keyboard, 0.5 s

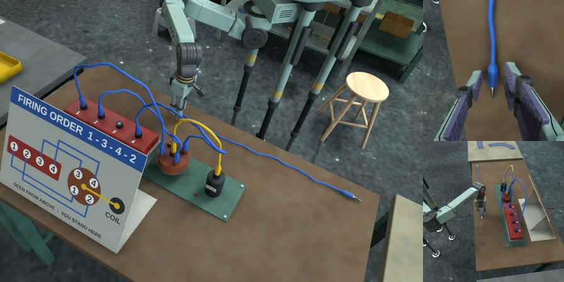R -7 846 865, -6 100 3, -47 0 -88, 32. Base. Camera 1742, 10 76 64, 99 -13 0

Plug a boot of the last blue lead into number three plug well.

> f13 w1
